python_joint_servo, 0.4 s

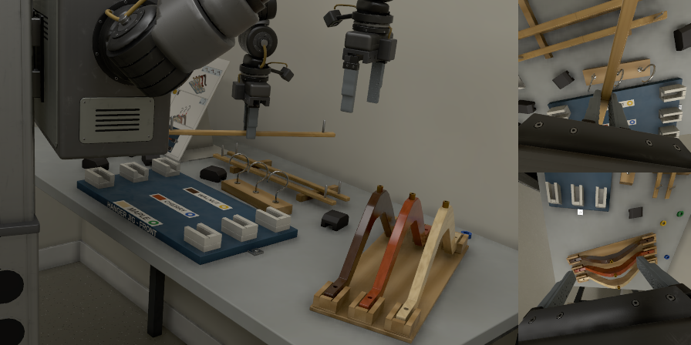R joints 135 29 -118 113 -70 34 -132, 471 -220 1133, 0 0 -100, 84 54 0, 110. L joints 118 17 -122 121 -57 12 -1, 444 145 977, 0 0 -100, -18 -98 0, 15. Torso joints 733. Base. Camera -242 -1176 1359, 46 84 -30, 89 -45 9
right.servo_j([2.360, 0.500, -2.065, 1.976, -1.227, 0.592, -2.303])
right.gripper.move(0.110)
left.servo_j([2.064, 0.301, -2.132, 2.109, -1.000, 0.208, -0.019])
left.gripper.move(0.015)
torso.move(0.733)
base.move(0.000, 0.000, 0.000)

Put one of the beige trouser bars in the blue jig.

right.servo_j([2.360, 0.500, -2.065, 1.977, -1.227, 0.591, -2.302])
left.servo_j([2.076, 0.275, -2.099, 2.233, -0.985, 0.168, -0.205])
left.gripper.move(0.000)
